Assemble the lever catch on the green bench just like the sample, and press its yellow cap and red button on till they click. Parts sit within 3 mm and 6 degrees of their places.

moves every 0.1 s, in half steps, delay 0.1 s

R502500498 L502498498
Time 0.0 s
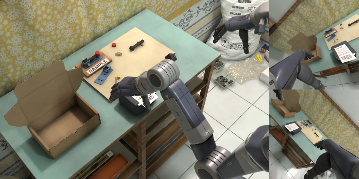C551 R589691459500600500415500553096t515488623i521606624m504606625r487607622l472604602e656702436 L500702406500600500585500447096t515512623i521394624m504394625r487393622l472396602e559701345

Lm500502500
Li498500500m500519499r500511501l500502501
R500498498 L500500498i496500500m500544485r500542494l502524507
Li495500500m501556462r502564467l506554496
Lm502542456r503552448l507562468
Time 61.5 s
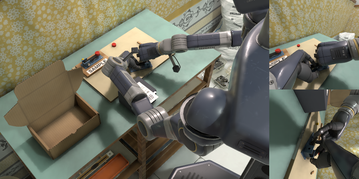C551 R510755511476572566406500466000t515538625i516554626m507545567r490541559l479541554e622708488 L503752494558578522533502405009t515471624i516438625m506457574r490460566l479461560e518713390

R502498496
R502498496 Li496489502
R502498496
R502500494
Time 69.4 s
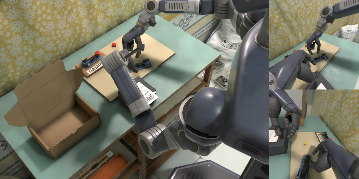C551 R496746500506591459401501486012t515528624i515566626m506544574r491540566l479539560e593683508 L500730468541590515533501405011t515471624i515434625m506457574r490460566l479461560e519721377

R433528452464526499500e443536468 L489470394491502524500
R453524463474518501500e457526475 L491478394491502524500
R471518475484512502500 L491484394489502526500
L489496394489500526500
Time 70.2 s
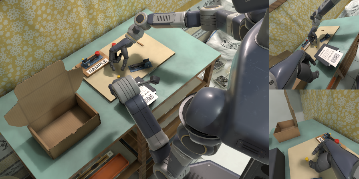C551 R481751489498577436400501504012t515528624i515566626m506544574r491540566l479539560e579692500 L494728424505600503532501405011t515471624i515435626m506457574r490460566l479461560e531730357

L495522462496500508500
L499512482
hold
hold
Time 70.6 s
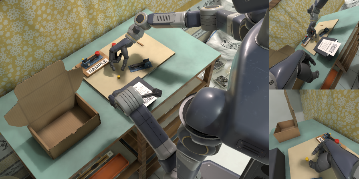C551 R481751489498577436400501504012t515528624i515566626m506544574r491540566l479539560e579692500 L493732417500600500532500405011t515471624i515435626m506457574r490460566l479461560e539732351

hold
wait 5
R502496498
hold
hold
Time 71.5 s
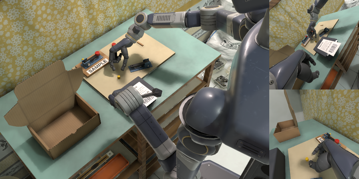C551 R481751489498577436400501504012t515528624i515566626m506544574r491540566l479539560e579692500 L493732417500600500532500405011t515471624i515435626m506457574r490460566l479461560e539732351

hold
R502496498
R504498498500500502500
R504506490
R503514478
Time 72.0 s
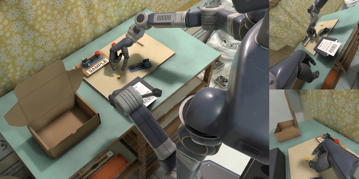C551 R482751489497577436400500504012t515528624i515566626m506544574r491540566l479539560e580692500 L493732417500600500532500405011t515471624i515435626m506457574r490460566l479461560e539732351

R501518472
R501518472
R501514478
R500510484
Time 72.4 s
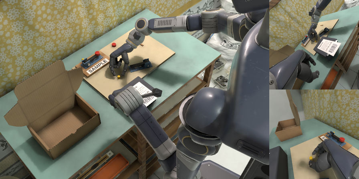C551 R482755484497576436400500504012t515528624i515566626m506544574r491540566l479539560e581695499 L493732417500600500532500405011t515471624i515435626m506457574r490460566l479461560e539732351

R500504490
hold
hold
Rt500504501i500494500
hold
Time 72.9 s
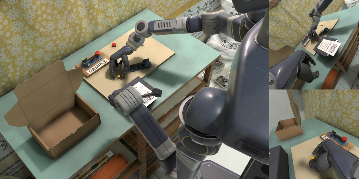C551 R482756483497576436400500504012t515528624i515566626m506544574r491540566l479539560e581696498 L493732417500600500532500405011t515471624i515435626m506457574r490460566l479461560e539732351

Rt500504500i500493500
Rt500506500i501493500
Rt500506500i501494500
Rt500503500i501494500
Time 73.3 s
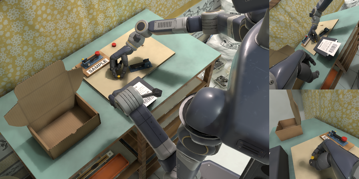C551 R482756483497576436400500504003t515533625i516558626m506544574r491540566l479539560e581696498 L493732417500600500532500405011t515471624i515435626m506457574r490460566l479461560e539732351

Rt500504498i501494498m500500499
Rt501508497i502490496m500500497r499500497l500500498
Rt501510497l501500497
Rt501512497i501490497m500500497
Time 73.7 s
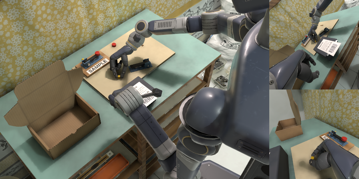C551 R482756483497576436400500504002t515533625i517556626m506544572r490540565l479539559e581696498 L493732417500600500532500405011t515471624i515435626m506457574r490460566l479461560e539732351

Ri501490497m500500497r500500497l501501497
Rm500500497
Rt501510497i502488496m500500497r500500497l500500498
Rm500500497r500500497l500500498
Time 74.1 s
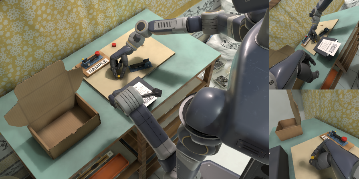C551 R482756483497576436400500504001t515534625i516557626m506544569r490540561l479540555e581696498 L493732417500600500532500405011t515471624i515435626m506457574r490460566l479461560e539732351

R502496498
R502488498m500500497r500501497l500501498
R502478498502498500500
R508472498510498500500m500500497r500501498l500501498
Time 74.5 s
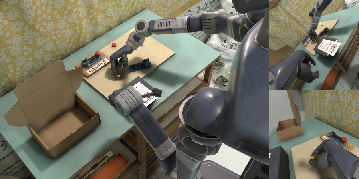C551 R482755483497577436400500504001t515534625i516557626m506544566r490541558l479540553e581696499 L493732417500600500532500405011t515471624i515435626m506457574r490460566l479461560e539732351

R518468499522496499500e523462529
R530470499536492499500 L502500498
R540478499548488499500t502510497i501489496m500501499r500501499l500501499
R546486499556486502500 L502498506
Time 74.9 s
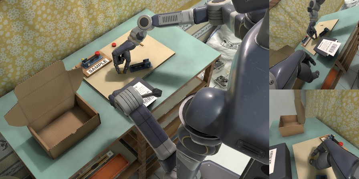C551 R487749483500588453400500499001t515534625i516557626m506544563r490541557l478541551e587688504 L493732417500600500532500405011t515471624i515435626m506457574r490460566l479461560e539732351

R548494499560486502500e517410530 L502494516500502502500
R546498497558488504500 L503490530500504502500
R540500497550488505500e492416514 L505488544500506500500
R538502497544488505500e500456506 L506486554500508500500
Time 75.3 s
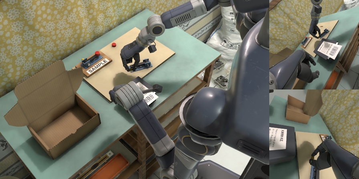C551 R497749485500600495401500489002t516534625i516556626m506545563r490542556l478542551e592670511 L494731422500600500530500405011t515471624i515435626m506457574r490460566l479461560e537731353

R538504497546488505500e520512501 L506490562502510500500
R540506497548490507500e540556495 L508496570502510500500
R542506499550490509500 L510500576500510500500
R546510503556488512500 L510504586500512500500
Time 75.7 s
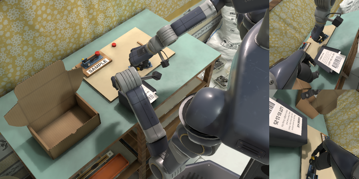C551 R505750486494595529402500481002t516534625i516556626m506545563r490542556l478542551e597670512 L495729437500600500523500403011t515471624i515435626m506457574r490460566l479461560e528729360

R548514503560486514500 L511512592502512500500
R546516501556486514500 L509516594502512500500
R540516499548488513500 L509520594502512500500
R528512499536492511500e529536481 L509524592502512500500
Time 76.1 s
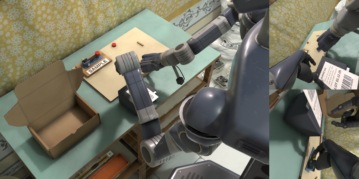C551 R515753488481575563404500471002t516534625i516556626m506545563r490542556l478542551e609685507 L497732458500600499513499401011t515471624i515435626m506457574r490460566l479461560e521724371

R516506498522496507500 L509526592502512500500
R506502500510498502500 L510532588504512500500
L510538584504512500500
L508542574502510502500
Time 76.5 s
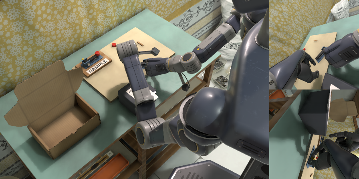C551 R518754489476564572405500468002t516534625i516556626m506545563r490542556l478542551e613690504 L498739479501600499504499400011t515471624i515435626m506457574r490460566l479461560e516717383

L506540562502508502500
L503532542502506500500
L501518522504504500500
L502508508
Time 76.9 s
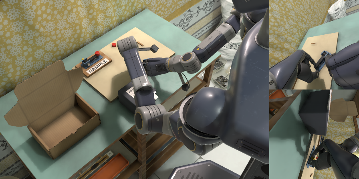C551 R518754489476565572405500468002t516534625i516556626m506545563r490542556l478542551e613690504 L499747492500600499498499400011t515471624i515435626m506457574r490460566l479461560e515711392

hold
hold
L500498496500500500500
hold
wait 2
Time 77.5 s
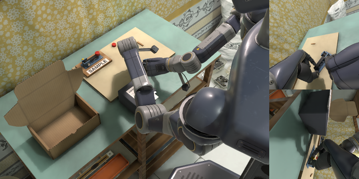C551 R518754489476565572405500468002t516534625i516556626m506545563r490542556l478542551e613690504 L500748492500600500498500400011t515471624i515435626m506457574r490460566l479461560e516711392

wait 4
L500508496
L500518498
L500518498
L502512498500500500500
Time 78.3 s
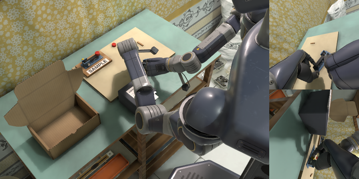C551 R518754489476565572405500468002t516534625i516556626m506545563r490542556l478542551e613690504 L499750492500600500498500400011t515471624i515435626m506457574r490460566l479461560e516711392

L502510496
L500510496
L500510496
hold
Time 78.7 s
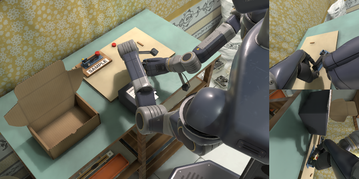C551 R518754489476564573405500468002t516534625i516556626m506545563r490542556l478542551e613690504 L499751493500600501498501400010t515471624i515436625m506457574r490460566l479461560e516711392

R500500498 Li499498500
hold
Li499497501
R498502502502498500500
R498506508504498502500
R498508510504498502500 Li499497501
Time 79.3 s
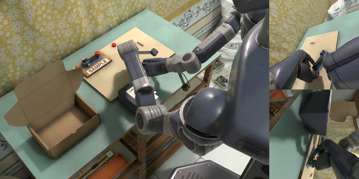C551 R518754489475564573405500468002t516534625i516556626m506545563r490542556l478542551e613690504 L500751493500600501498501400010t515471624i515437625m506457574r490460566l479461560e516711392

R496508510502496500500 Li499496501
R496504508502498500500
R498500504
R498500504 Li499495501
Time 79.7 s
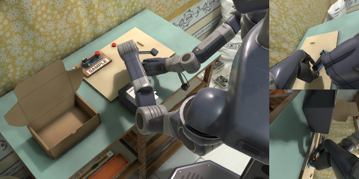C551 R517756492474562574406500466002t516534625i516556626m506545563r490542556l478542551e613690504 L500751493500600501498501400010t515471624i515437625m506457574r490460566l479461560e516711392

R498498506
R498498508
R498498510 Li499495501
R498500506
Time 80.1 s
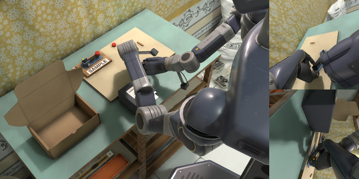C551 R516756493474562574406500466002t516534625i516556626m506545563r490542556l478542551e613690504 L500751493500600501498501400010t515471624i515436625m506457574r490460566l479461560e516711392

hold
Li499494501
hold
hold
hold
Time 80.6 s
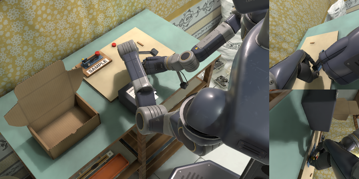C551 R516756494474562574406500466002t516534625i516556626m506545563r490542556l478542551e613690504 L500751493500600501498501400010t515471624i515436625m506457574r490460566l479461560e516711392

hold
Li499494501
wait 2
Rt500506499i501495499
Rt500501500i500499500
Rt500498500i500501500 Li499493501
R498500500t500497500i499502500
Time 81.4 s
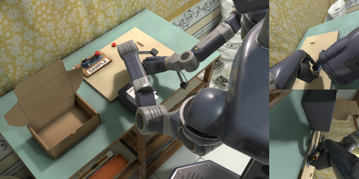C551 R516756494474562574406500466003t515533625i516557627m506545563r490542556l478542551e614690504 L500751493500600501498501400010t515471624i515436625m506456575r490460566l479461560e516711392

Rt500496499i499504499 Li499493502
Rt500494499i499509499m500500502r500499502l500499501
Rt500497499i499507499m500497504r500497503l501497503
Rt500499500m500500505r500499506l501498505
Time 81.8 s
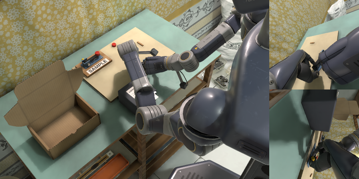C551 R516756494474562574406500466011t515528624i515563625m506545564r490541557l478541551e613690504 L499751493500600501498501400010t515471624i515436626m506457574r490460566l479461560e516711392

Ri500501500m500498506
Rm500501507r500500504
Rm500500506l500501503
Rr500500502
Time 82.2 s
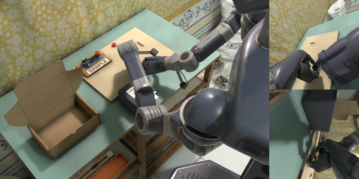C551 R516756494474562574406500466012t515528624i515566625m507543571r490540563l479539556e613690504 L499751492500600501498501400010t515471624i515436626m506457574r490460566l479461560e516711392

Rr500500502l500500502 Li498493501
Rl500500501
Rr500500502l500499501
R502498498t500496500i500504500m500500501 L500508496t500508501i499483500
R502496496 L500504496t500516500i499472498
